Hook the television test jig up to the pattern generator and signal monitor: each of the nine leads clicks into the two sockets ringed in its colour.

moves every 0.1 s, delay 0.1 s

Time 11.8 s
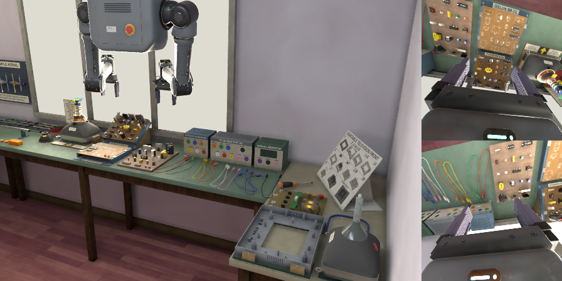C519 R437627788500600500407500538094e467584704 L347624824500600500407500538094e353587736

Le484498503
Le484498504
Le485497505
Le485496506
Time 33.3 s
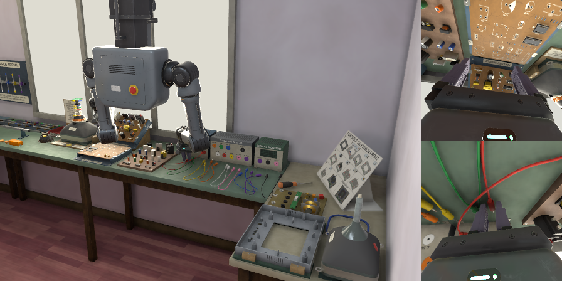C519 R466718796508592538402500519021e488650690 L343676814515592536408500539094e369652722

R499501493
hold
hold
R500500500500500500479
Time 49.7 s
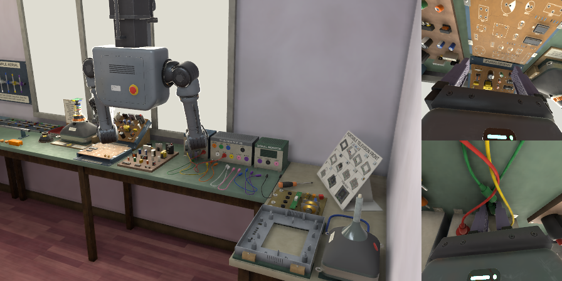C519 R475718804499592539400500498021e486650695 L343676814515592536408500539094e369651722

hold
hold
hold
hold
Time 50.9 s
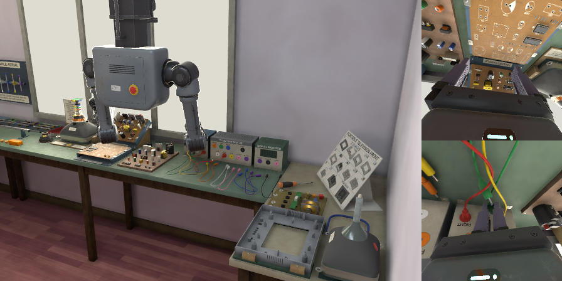C519 R474708802499592539400500498012e485650692 L343676814515592536408500539094e369651722

hold
hold
R500500500
hold
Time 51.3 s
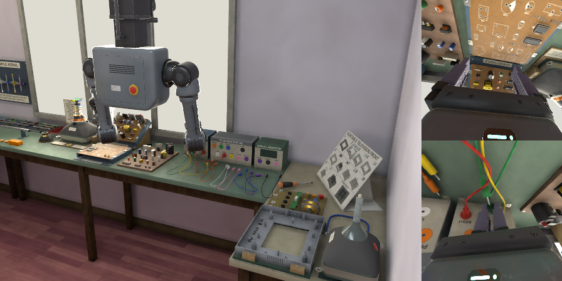C519 R473706802499592539400500498012e484651691 L343676814515592536408500539094e369651722

R499498500
R495490502
R490483504499501500500
R488483505499505500500
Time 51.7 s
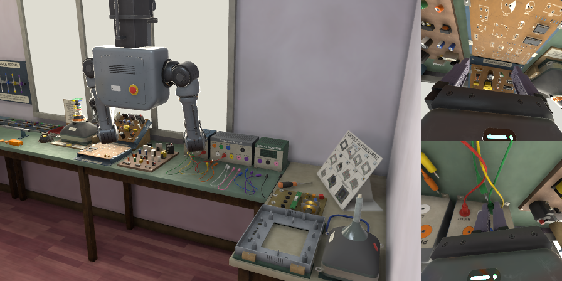C519 R472703802499592539400500498012e484651691 L343676814515592536408500539094e369651722

R488487506500510500500
R488491505500515500500
R488492505500517500500
R487493505500518500500
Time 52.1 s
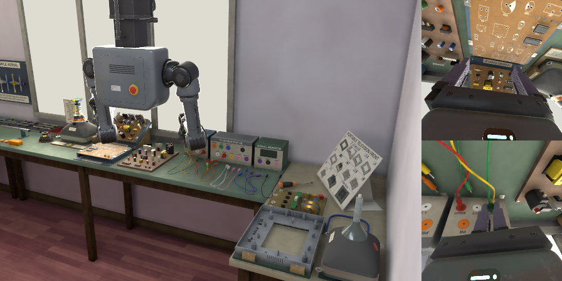C519 R466698804506592538401500516012e485650695 L343676814515592536408500539094e369651722

R488495505500517500500
R491496505500513500500
R494497506500509500500
R499498509
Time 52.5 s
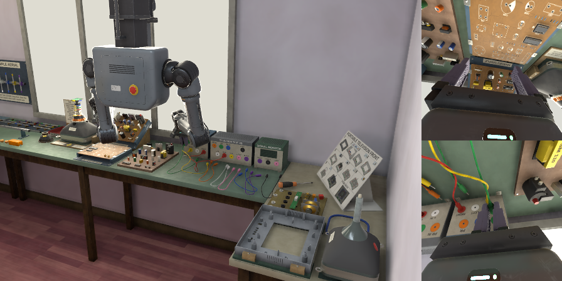C519 R462696807515592536407500537012e488648702 L343676814515592536408500539094e369651722

R503499511
R505500512
R504500510
R503500508501500500500
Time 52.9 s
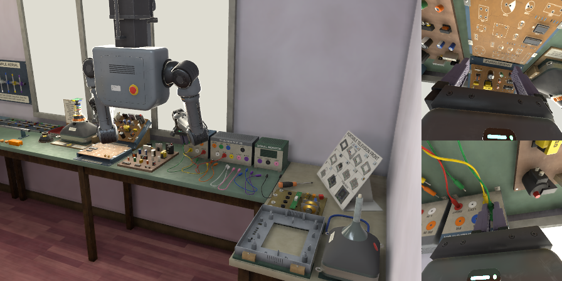C519 R463696811516592535408500539012e486647707 L343676814515592536408500539094e369651722

R503499506
R502499505
hold
R500499502
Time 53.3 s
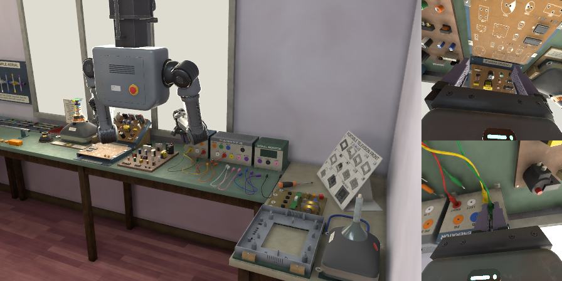C519 R464695813516592536408500540012e486646708 L343676814515592536408500539094e369651722

hold
R500499502
R501498505501500500500
R503497509502500500500
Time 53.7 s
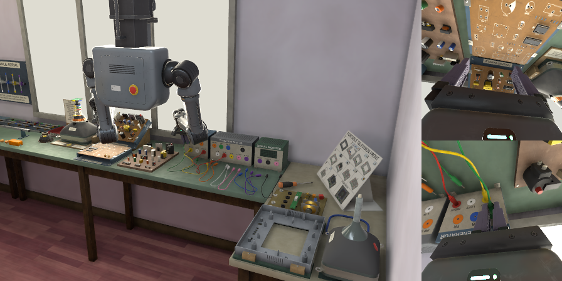C519 R464695814516592536408500540012e485646708 L343676814515592536408500539094e369651722

R504496511
R505495513503500499500
R504494512
R506493515504500499500
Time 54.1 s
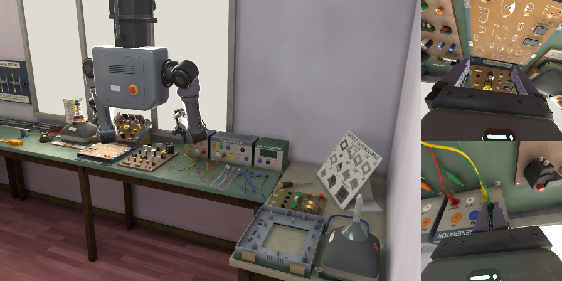C519 R465695815516592536408501540012e485645710 L343677813515592535408500539094e369651722

R506493516
R507493517505500499500
R506493516
R505494514504500499500
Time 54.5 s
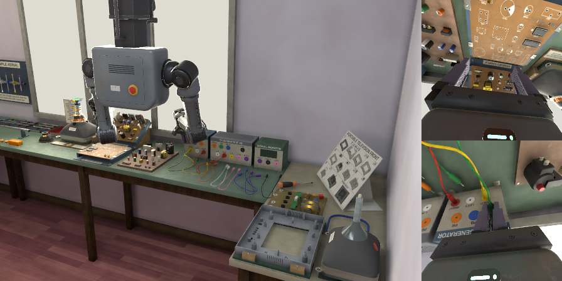C519 R465695815516592536408501540012e485645711 L342677813515592535408500539094e369651722

R502497506502500500500
R499500499500500501500
R498501498
hold
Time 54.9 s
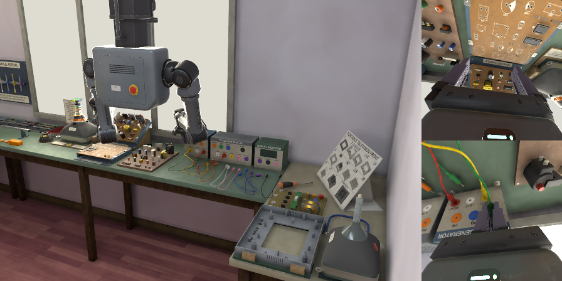C519 R465695815515592535408500540012e485646710 L343676814515592536408500539094e369651722

hold
hold
R498501498499499501510
R498501498499499501509
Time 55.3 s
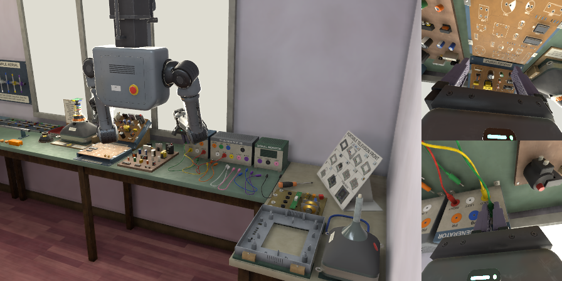C519 R465695815516592536408500540012e485646709 L343676814515592536408500539094e369651722

hold
hold
R499499498
R499491497
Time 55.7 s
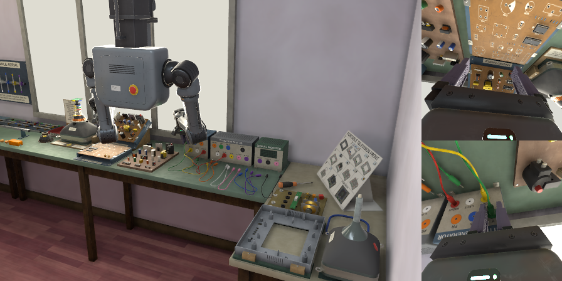C519 R464696814515592535408500539022e484646709 L343676814515592536408500539094e369651722

R500485493
R504486487500499500500
R511491482500497499479
R521500475500493499500
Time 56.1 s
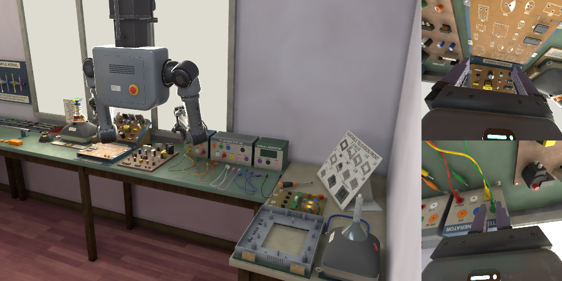C519 R465690810514592536408500538014e486647706 L343676814515592536408500539094e369651722

R527507472500491500500
R527510472500491500500
R523508477500493500500
R517505484500495500500
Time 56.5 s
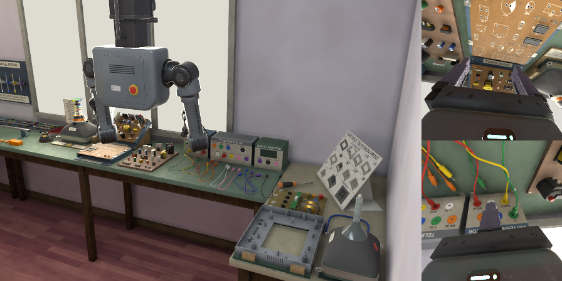C519 R477693799510592537403500526000e487650691 L343676814516592536408500539094e369651722

R510503490501497500500
R505502495500498500500
hold
hold
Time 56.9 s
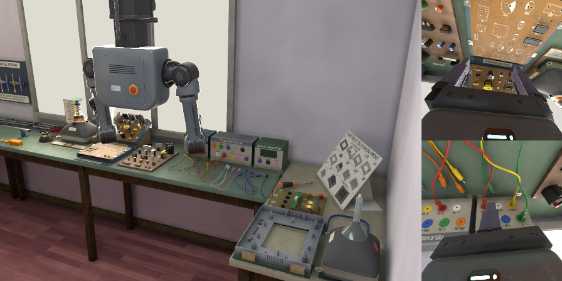C519 R481694795508592538402500521000e485651684 L343676814515592536408500539094e369651722

hold
R497502501504498499500
R494504502507496499500e515499490
R493507502509495499500e518498489
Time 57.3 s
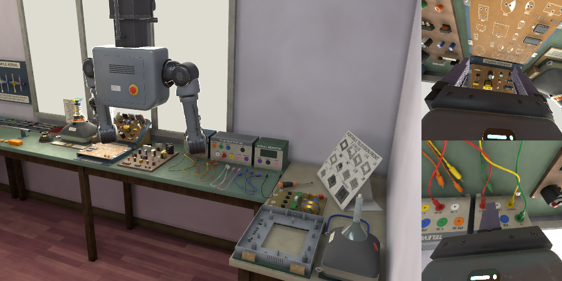C519 R480695795508591542402500519000e486651683 L343676814515592536408500539094e369651722

R493509503509494498500e517497489
R494516502508495498500
R495523502506497499500
R497528501503498500500
